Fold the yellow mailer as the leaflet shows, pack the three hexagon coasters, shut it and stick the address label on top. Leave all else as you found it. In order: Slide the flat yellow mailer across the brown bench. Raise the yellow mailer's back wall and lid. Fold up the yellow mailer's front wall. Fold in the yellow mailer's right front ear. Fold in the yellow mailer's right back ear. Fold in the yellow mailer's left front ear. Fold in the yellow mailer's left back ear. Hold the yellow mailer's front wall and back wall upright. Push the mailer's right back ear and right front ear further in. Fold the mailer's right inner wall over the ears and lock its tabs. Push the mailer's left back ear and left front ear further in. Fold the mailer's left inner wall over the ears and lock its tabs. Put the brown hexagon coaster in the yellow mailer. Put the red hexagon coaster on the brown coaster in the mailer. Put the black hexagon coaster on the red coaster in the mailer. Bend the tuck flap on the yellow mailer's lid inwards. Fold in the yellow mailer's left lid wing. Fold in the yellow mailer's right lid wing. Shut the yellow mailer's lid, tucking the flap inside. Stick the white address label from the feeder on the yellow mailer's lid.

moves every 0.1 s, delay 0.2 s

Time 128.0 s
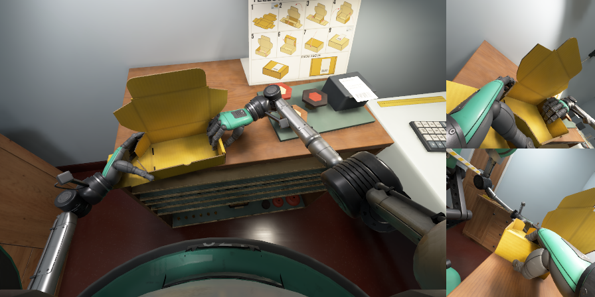C557 R497626332455582465420445474013t516532624i521564626m504557624r487556621l473574609e562583283 L449622319596512526526501403096t517533611i521376612m504376613r488377611l473384593e426597207 E500554

R500508499505503493500
R499507499506503492500e514505490
R499506499507503492500
R499505499507503492500i500496499r500498499
R498504499508503492500
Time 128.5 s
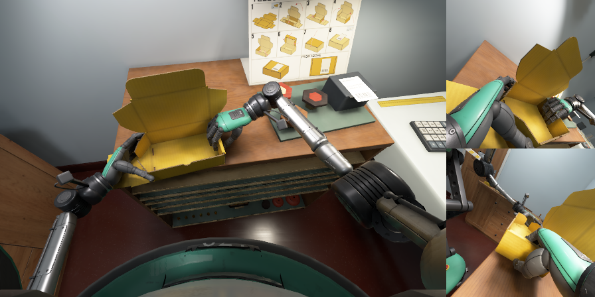C557 R498626331465591476413459473008t516535623i520558625m504557624r487556621l473573609e567586279 L449622319596513526526500403096t515533611i521376612m504376613r488377611l473384594e426597206 E500554

R498503499509503491500
R498502499509503490500r501497499
R497501499508502490500
R497503500507501487500
R497504500505501485500
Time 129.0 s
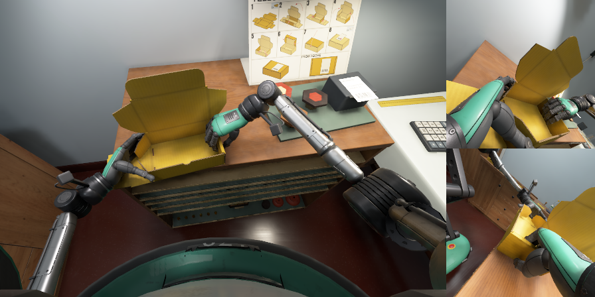C557 R498627331480598493406479473006t516536623i521557624m504558624r487557621l473573609e573587275 L449622319596513526526500403096t514532611i521376612m504376613r488377611l473384594e426597205 E500554

R498504501503501489500i500498500
R499504501501500495500t501510497
hold
hold
R499502502t501505499i500499500r500498499
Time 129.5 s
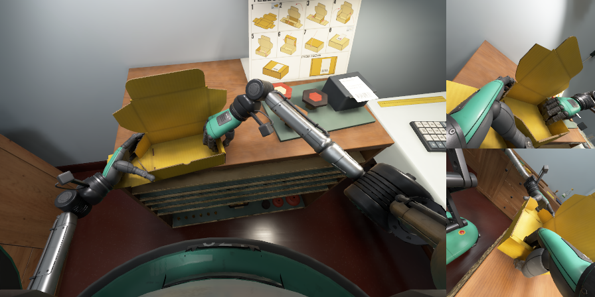C557 R497627331496600499404496473006t515536623i521557625m504558624r488557621l473572609e573585277 L449622319596513526526500403096t514531611i521376612m504376613r488377611l473384594e426597206 E500554

R499500502500499500500t500500499i500500499r500500501
R499498502t500499500i500501500m500501500r500501500l500501500
R499494501t500499500i500502500m500502500r500502500l500502500
R499483501t501499499i500503500m500504500r500503499l500503500
R498471502t501499499i500504500m500504500r500504500l500504500
R494462501500501498500t501494500i500509501m500507501r500510500l500506500
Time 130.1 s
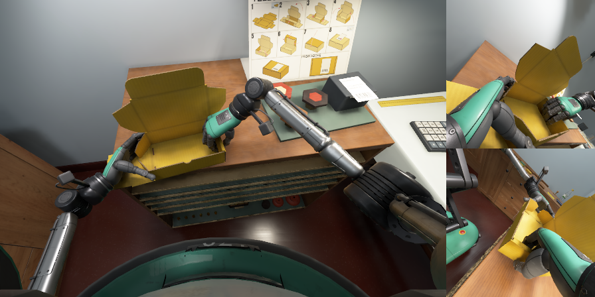C557 R497626331496600500404496472010t515533624i521558625m504558624r488558621l472573609e573585277 L449622319595513527527500404096t515530612i521376611m504376613r488377611l473384593e426597205 E500554

R487461499500503496500t500493500m500507501l500504500
R474474493501505494500t500493500i500506500l500501500
R466492487501507492500t500497501r500503500l500497500
R470515487501506492500t500500501i500501500l500496500
R481530491501504494500l500495500
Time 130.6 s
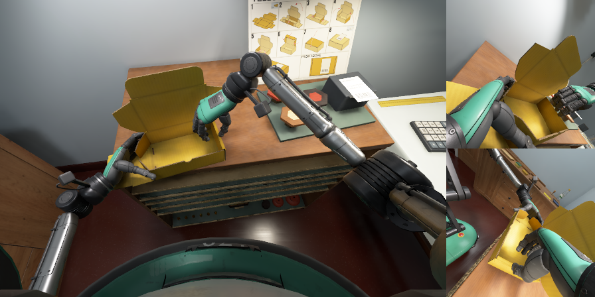C557 R490609328503600501403503477029t515524624i521568625m504568625r488568621l472579609e569581282 L449622319595513527527500404096t515529613i521375611m504376613r488377611l473384593e427597205 E500554

R492536496t500502500l500496500
R498532499501500499500l500496500
R499524501
R499517501500500500500
R499514501
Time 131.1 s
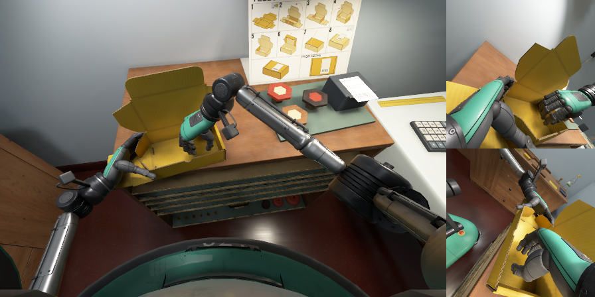C557 R484623324510599502402511482029t515524625i521568625m504568625r488569621l472572609e565585280 L449622319595513527527500404096t515529613i521375611m504376613r488377611l473384593e427597205 E500554

R500513501
R500508502
R502508502i500502501
Ri500503501m500501501
Ri500504501
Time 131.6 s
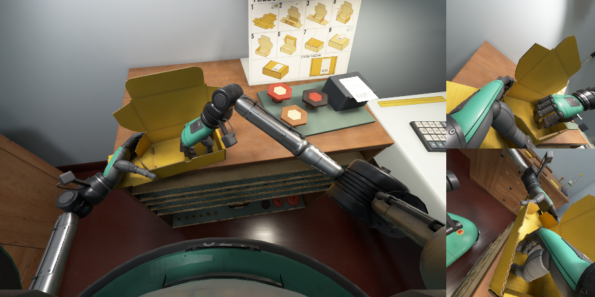C557 R483627325509600502402509482027t515525625i521566625m504568625r488569621l472571609e565586279 L449622320595513527527501404096t515529613i521375611m504376613r488377611l473384593e427597206 E500554

Ri500505501 Lt500497502
L500506502t500499501i500501500
Ri501506502m501501501 L499503501t500501499i500499499m500499499r500499500l500499500
L497500500t500502498i500498499m500498499r500498499l500499499
Ri500507502m500502501 L492498499i500498498m500497498r500498498l500498498
L480496496500501497500t500502497i500497497m500497497r500497497l500497497
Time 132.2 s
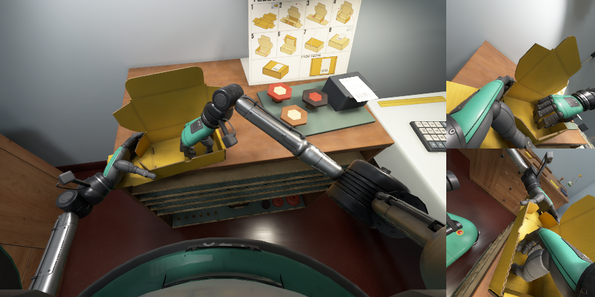C557 R483627325509600502402509482027t515525625i521566625m504568625r488569621l472571609e565586279 L449622319595513527527500404096t515529613i521375610m504376613r488376610l473384593e427597205 E500554

L468493493501502500500t500503497m500497497r500497497l500497496
Ri500508502 L459490490503505504500t500504497m500497497r500495496l499495494
L456490489505507507500t501503497l498493492
Ri500509502 L461491491507509510500t501503498l498494493
L469493494508511512500
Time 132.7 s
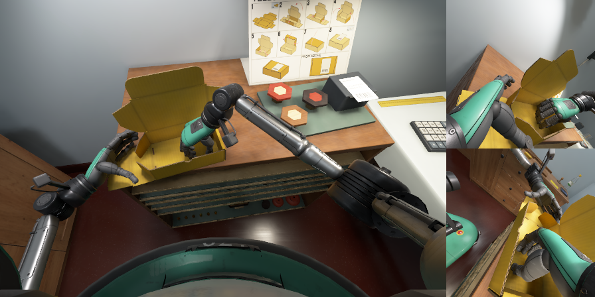C557 R483627324509600502402509482028t515525625i521566625m504568625r488569621l472571609e565586279 L438619316596513524524502403096t514533609i521371607m504371609r488372607l471381591e422595205 E500554

L477494497508511513500
Ri499510502 L482495497508511514500
L485496498508511514500
Ri499511502 L487496499508511513500
L488496499508511513500
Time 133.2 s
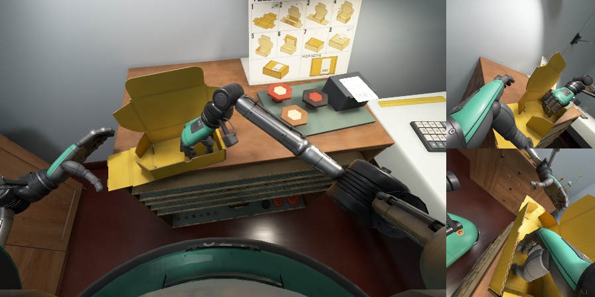C557 R483627324509600502402509482028t515525625i521567625m504569625r488569621l472571609e565586279 L422616311595531509504518402096t515536607i521371607m504370608r488369605l469375584e410592210 E500554

Ri499511501m500501501 L489497499507511513500e482490510
Ri499512501 L490498499507511514500
L490498499508511514500
L490498498508511513500
L490499498508511513500
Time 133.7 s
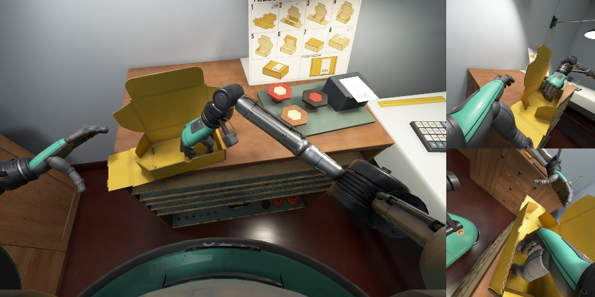C557 R483627324509600502402509481029t515525625i521568625m504569625r488569621l472571609e565586279 L416615309585552497479529407096t515536607i521371607m504370608r488369605l469375584e402588215 E500554

Ri500511502 L490500498508511514500
L491500498508511514500
L492500497508511513500
Ri500512502 L492501497508511513500
L492502497508511513500
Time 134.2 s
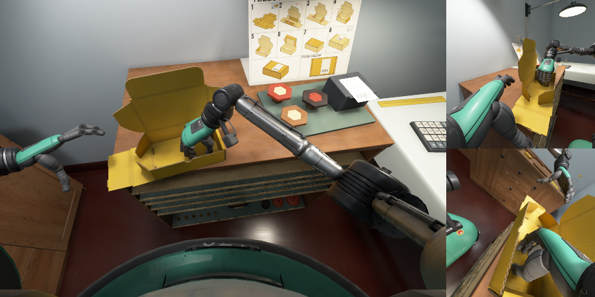C557 R483627324509600502402509481029t515525625i521568625m504569625r488569621l472571609e565586279 L410615308569572491453534419096t515536607i521371607m504370608r488369605l469375584e396584219 E500554

L493502496508511513500
Ri501512502 L494503496508511514500
L495503496507511514500
L495504496507511513500
L496505495508511513500
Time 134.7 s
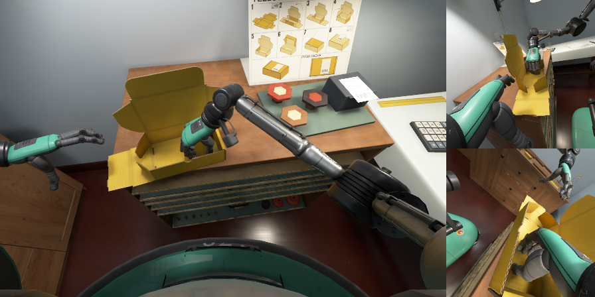C557 R483627325509600502402509482029t515525625i521568625m504569625r488569621l472571609e565586279 L406616305545589491428530437096t515536607i521371607m504370608r488369605l469375584e392580219 E500554

L497505495508511513500
Ri500512502m499501501 L498505496508511513500
L498505496507510512500
L499506497506508510500
L499505498505507508500e497495494
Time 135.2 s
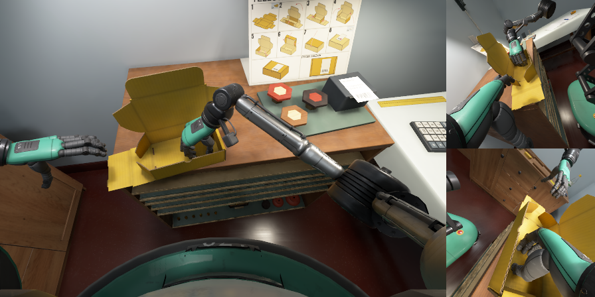C557 R483627325509600502402509482029t515525625i521569625m504569625r488569621l472571609e565586279 L403619302524597497413520455096t515536607i521371607m504370608r488369605l469375584e390578217 E500554

Rm500501500 L499504499504506507500
hold
L500501500501501501500
hold
L500501501500500500500
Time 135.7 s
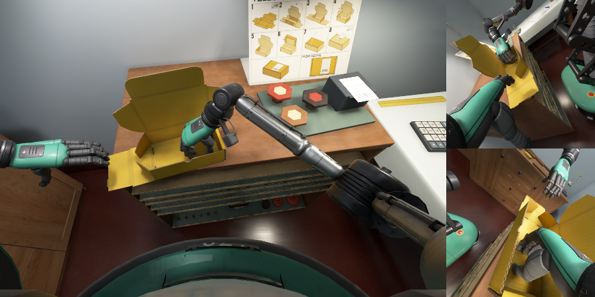C557 R483627325509600502402509482029t515525625i521568625m504569625r488569621l472571609e565586279 L402621301510599503406511467096t515536607i521371607m504370608r488369605l469375584e389576215 E500554

hold
L499500501t517489507i501497499m500498500
Lt547462510i503495497m500494501r499497499l499500500
Lt564428497i504492495m500484498r498495499l497500501
Lt549403475i505491493m500480493r496489495l494501501
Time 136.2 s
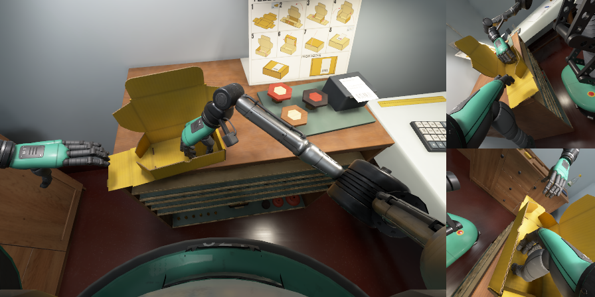C557 R483627325509600502402509482029t515525625i521568625m504569625r488569621l472571609e565585279 L402621301510599504406511467096t525531611i521369606m504369608r488369605l469375584e389576215 E500554

Rm501500500 Lt504400460m500488496r496491496l492501501
Lt478429468i502496496l494502501
Lt474465485i500497497m500500501r499497498l497501500
Lt484489497i500498498m500498499r499498498l499500499
Ri499512502m499500500 L501500501500499500500t490495499m500498498l499499499
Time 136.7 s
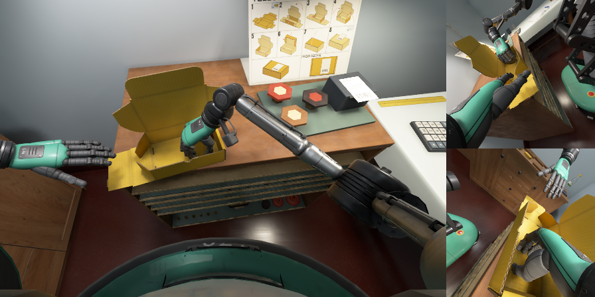C557 R483627325509600502402509482029t515525625i521568625m505569625r488569621l472571609e565585279 L402620301510599504406511467035t569404576i527359598m504349604r483357599l461378586e389576215 E500554

L508497499501495498500
L517494497502490497500
L524491497502486495500
Ri500513502 L528488498502484494500
L529488501503482494500
